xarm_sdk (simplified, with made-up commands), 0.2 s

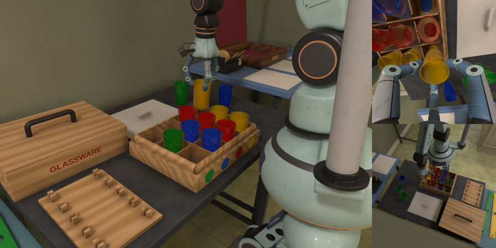R 327 -112 170, 0 0 -100, 61 -79 0, 50, tips 0 -33 146, 30 17 147, -28 16 146. Base. Camera -26 707 482, 40 -79 -46, -89 -46 3
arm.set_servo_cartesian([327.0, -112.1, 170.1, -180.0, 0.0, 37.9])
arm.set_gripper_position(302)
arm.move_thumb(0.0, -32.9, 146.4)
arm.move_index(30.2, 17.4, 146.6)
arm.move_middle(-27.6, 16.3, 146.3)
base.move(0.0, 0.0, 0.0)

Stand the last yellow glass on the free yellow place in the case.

arm.set_servo_cartesian([326.6, -111.8, 164.6, -180.1, -0.3, 38.0])
arm.set_gripper_position(214)
arm.move_thumb(0.0, -14.8, 140.3)
arm.move_index(8.2, 1.4, 136.6)
arm.move_middle(-6.8, 4.1, 137.4)
